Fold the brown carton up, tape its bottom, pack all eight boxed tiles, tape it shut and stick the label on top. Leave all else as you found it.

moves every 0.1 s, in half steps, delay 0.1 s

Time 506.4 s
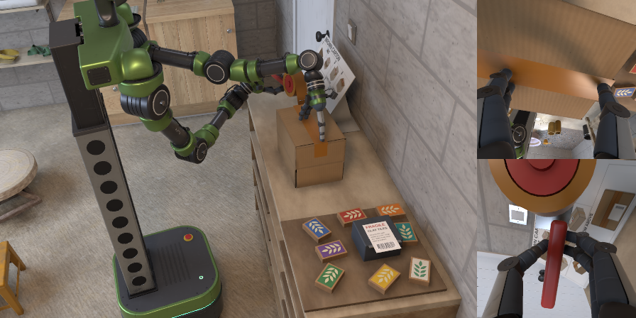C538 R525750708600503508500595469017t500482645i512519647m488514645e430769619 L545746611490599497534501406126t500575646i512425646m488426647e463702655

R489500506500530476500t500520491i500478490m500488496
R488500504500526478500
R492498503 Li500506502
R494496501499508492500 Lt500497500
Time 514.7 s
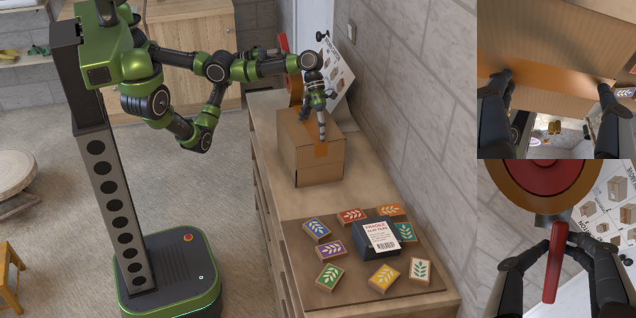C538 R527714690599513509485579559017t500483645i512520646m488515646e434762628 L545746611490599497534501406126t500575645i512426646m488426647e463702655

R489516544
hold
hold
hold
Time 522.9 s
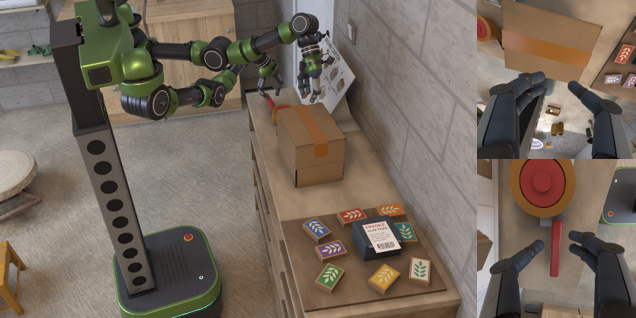C538 R512775723507598481408499461038t500472646i512527646m488527646e450727652 L541711610494600505533507406035t500527645i512474647m488474647e463687650

R498470500e502464502 L496470501e500460502
R498456500e504450501 L496456501e500448502
R498444498e504446501 L496446499e500438502
R498434498e504442501 L496436499e500428502
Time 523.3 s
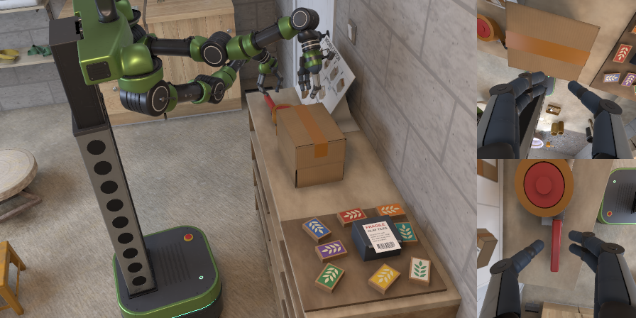C538 R512770724507598481408499461038t500472646i512527646m488527646e450723652 L541706610494600505533507406035t500527645i512474647m488474647e463682650

R498440498e504442501 L496440499e500434502
R498446498e502442502 L496444501e500440502
R498448498e502442502 L496448501e500442502
R498446498e502442502 L496446501e500440502
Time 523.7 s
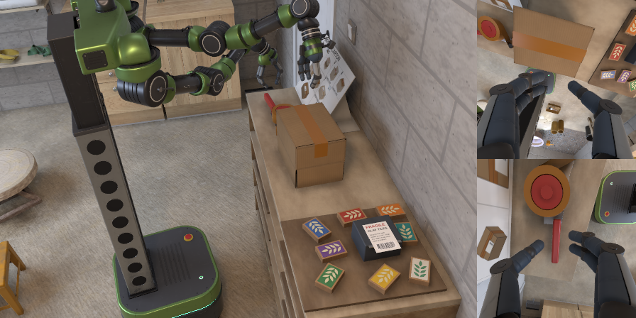C538 R512760724507598481408499461038t500472646i512527646m488527646e450715652 L541696609494600505533507406035t500527645i512474647m488474647e463672650

R498444498e502442502 L496446501e500438502
R498446498e502444502 L494448499e500442502
R496450499e502446502 L494450499e500444502
R498452498e502446502 L494452499e500448502
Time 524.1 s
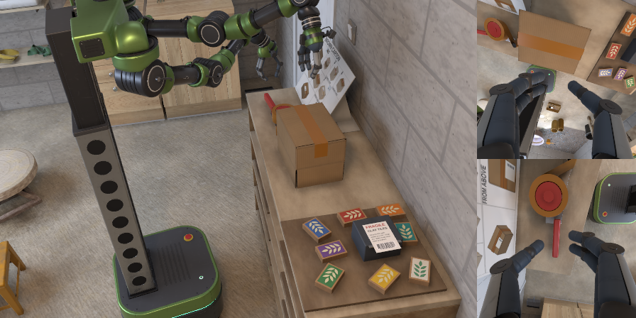C538 R512751724507598481408499461038t500472646i512527646m488527646e450706652 L541687610494600505533507406035t500527645i512474647m488474647e463663650

R498450498e502446502 L496450501e501444504
R497452496e502446502 L496452501e501446504
R497448496e502442502 L496450501e501442504
R498446498e502440502 L496446501e500438502
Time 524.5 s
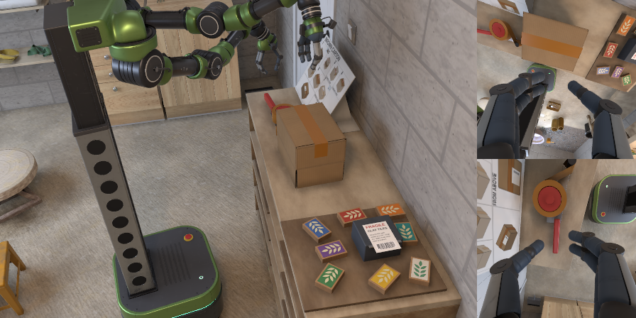C538 R512743724507598481408499461038t500472646i512527646m488527646e450698652 L542679610494600505533507406035t500527645i512474647m488474647e463655650

R498444498e504440501 L494446499e500438502
R496446499e502440502 L494446499e500440502
R496448499e502440502 L494448499e500442502
R498456498e502440502 L496456501e501450504
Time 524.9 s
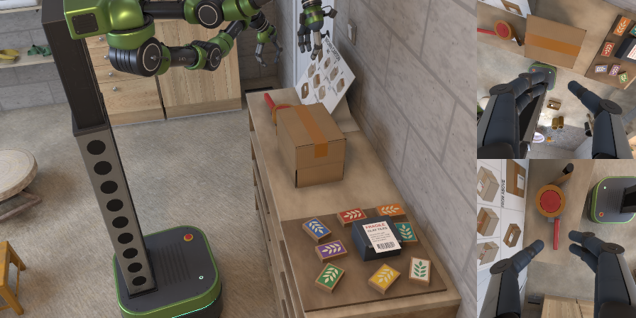C538 R512734723507598481408499461038t500472646i512527646m488527646e450689652 L541670609494600505533507406035t500527645i512474647m488474647e463646650

R498466498e504452501 L496468501e501460504
L496482501
hold
hold
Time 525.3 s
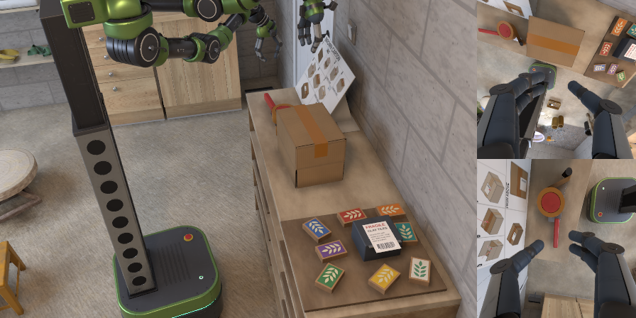C538 R512729723507598481408499461038t500472646i512527646m488527646e450681652 L541665609494600505533507406035t500527645i512474647m488474647e463640650

hold
B501499497
B505493486
B510485470
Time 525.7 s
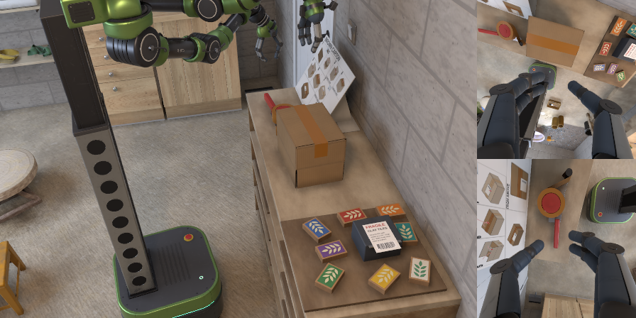C538 R513729723507598480408499462038t500472646i512527646m488527646e450681652 L542665608494600505533506406035t500527645i512474647m488474647e463640650

B515477454
B519471442
B521466435
B522465433
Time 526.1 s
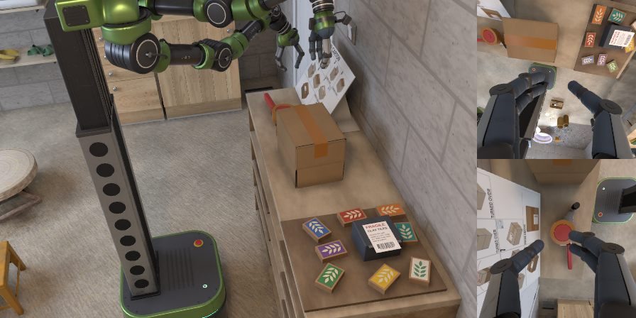C538 R536729693504598480403499476038t500472646i512527646m488527646e461681635 L547665576495600506518506402035t500527645i512474647m488474647e474639631

B520468436
B517472443
B514478455
B509486471
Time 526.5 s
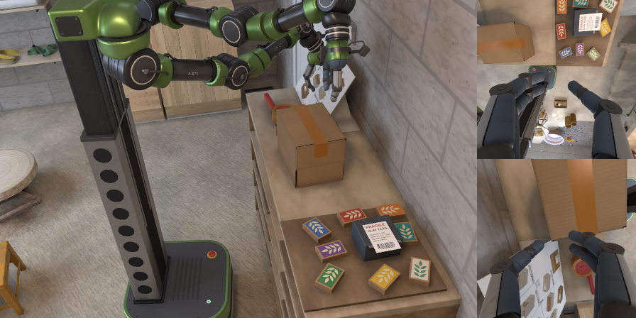C538 R558729649500598480400498494038t500472646i512527646m488527646e474682607 L548665532496600507500507400035t500527646i512474647m488474647e486641600

B504495488
hold
hold
hold
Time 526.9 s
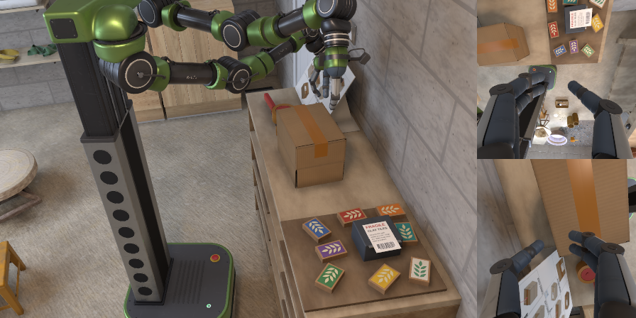C538 R560729642499598480400499497038t500472646i512527646m488527646e476681599 L546665525496600507497507400035t500527646i512474647m488474647e488641592

hold
hold
hold
hold
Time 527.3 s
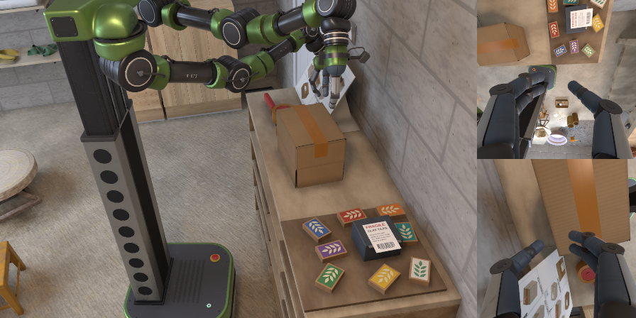C538 R561729642499598479400499497038t500472646i512527646m488527646e476681599 L546665526496600507497507400035t500527646i512474647m488474647e488640592

L495498505
hold
hold
hold
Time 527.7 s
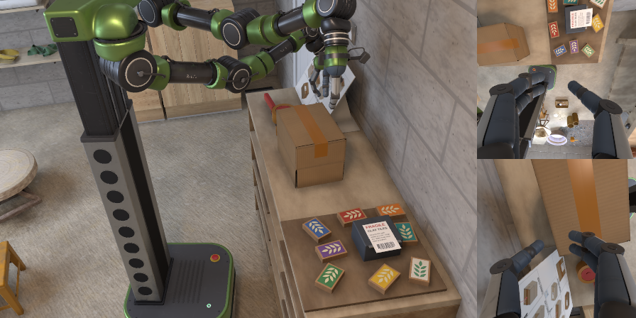C538 R561729643499598479400499497038t500472646i512527646m488527646e476681599 L546665526496600507497507400035t500527646i512474647m488474647e488640592

hold
R504502497508500501500t500501500 L514500512499514492500
R508506497515498504500t500504499i500498500m500497500 L534502525495530483500
R513510494523498506500t500501500i500501500m500501500 L553502538492544475500
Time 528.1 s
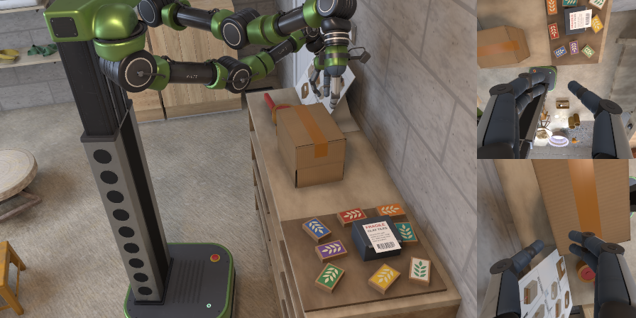C538 R561729642499598482400499497037t500472646i512527646m488527646e476681599 L548665527499600507493506400035t500527646i512474647m488474647e488641592

R517510493528500508500i500499500m500499500 L564502542489552469500
R522510488532502507500 L579498550488560463500
R523510482534502509500 L588498556485566458500
R524508476536504510500 L596494563482568452500
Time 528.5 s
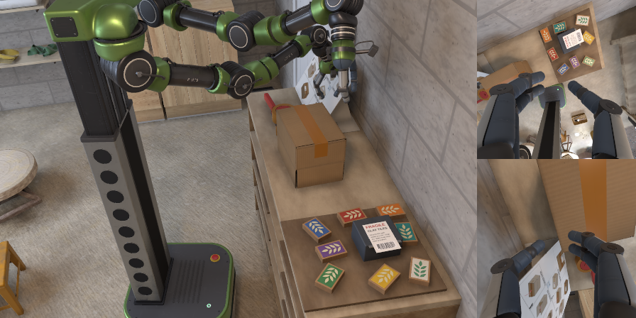C538 R564731642495600497400495497036t500473646i512526646m488526646e478684594 L560665534518598497463504407035t500527646i512474647m488474647e492645597

R523506470538506512500 L596492567480566451500
R523504466538508512500 L595488572479564447500
R522504460539510514500 L592484578481562444500
R521500456537512514500 L585482585480560440500
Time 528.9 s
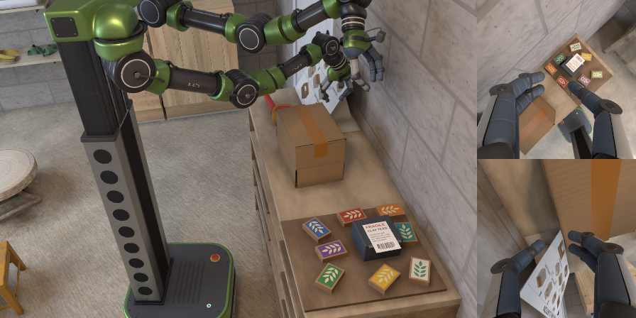C538 R569733637488597519401489498035t500473646i512526646m488526646e482687586 L578664544541588475433510427035t500527646i512474647m488474647e498651607

R518500450537514516500 L580480592480558438500
R515498445537514516500 L571480600479556436500
R514498439537516518500 L562478607481554434500
R512498435538516520500 L552482617483552432500
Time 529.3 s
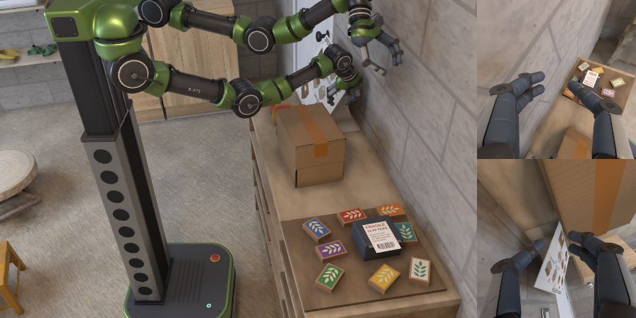C538 R572733629482589541402479503035t500473646i512526646m488526646e484690576 L592660560556565449419530450035t500527646i512474647m488474647e503659621

R509498432538516522500 L541484625484550430500
R506498428538516522500 L528488633484546428500
R504498424538516524500 L517492641486544425500
R499500421539518526500 L504502649490542425500
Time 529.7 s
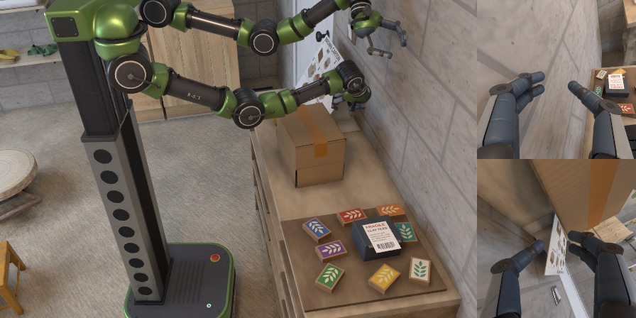C538 R574732618477575561406466506035t500473646i512526646m488526646e486693565 L600657580559535427426559469035t500527646i512474647m488474647e506668637

R497502419539518526500 L491512654492540424500
R493504420539516526500 L477524654496536424500
R491504422539516526500 L466534652498532425500
R488506425537516526500 L455546647500530427500
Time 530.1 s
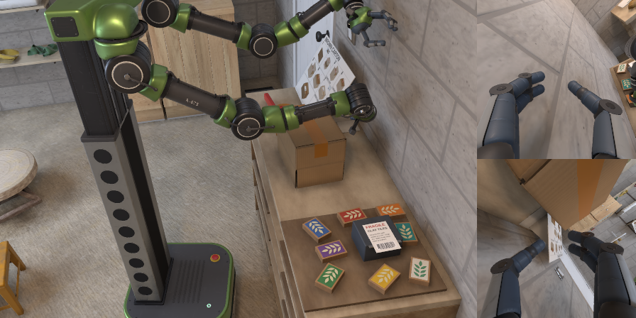C538 R574733605474555579413451506035t500473646i512526646m488526646e487696554 L599659606549507413452585480035t500527646i512474647m488474647e503679655

R484510428537516526500 L448558640503528431500
R483512432536514524500 L443570631505524434500
R481514436534512523500 L437578624506522438500
R478518441534512523500 L434588614508520440500
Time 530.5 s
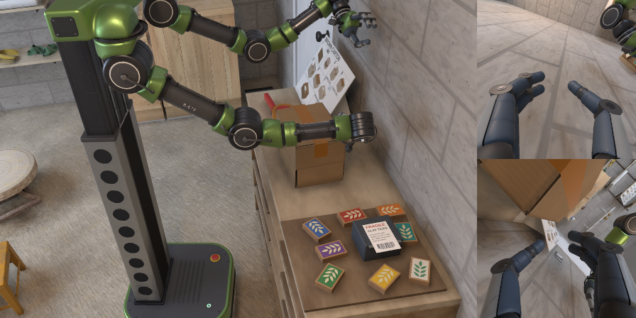C538 R572734594475533591422438501035t500473646i512526646m488526646e486698545 L590669630535491407487598486035t500527646i512474647m488474647e496690668

R477520445532512521500 L430596607509518444500
R475524449532514521500 L428604595511516445500
R474526456532514519500 L427612587512514449500
R473532460530512519500 L427618575515512453500
